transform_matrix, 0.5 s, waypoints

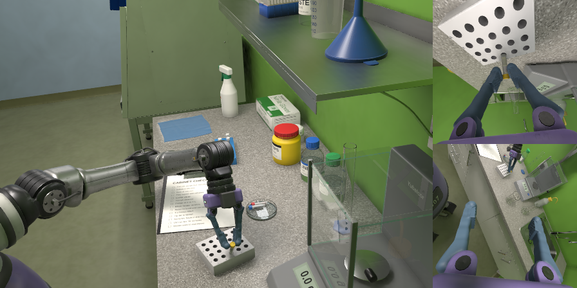R 355 -62 332, 13 83 -54, 92 10 38, 100. L 428 485 74, 36 -33 -87, 54 84 -9, 11. Camera 909 -118 747, -56 68 -47, 80 59 -9
right matrix: -0.372 0.919 0.133 0.355 0.550 0.103 0.829 -0.062 0.748 0.381 -0.543 0.332; gripper: 0.100
left matrix: -0.759 0.543 0.360 0.428 0.442 0.835 -0.327 0.485 -0.478 -0.089 -0.874 0.074; gripper: 0.011

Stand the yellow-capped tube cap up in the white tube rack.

left matrix: -0.681 0.555 0.478 0.421 0.387 0.827 -0.409 0.489 -0.622 -0.094 -0.777 0.069; gripper: 0.010
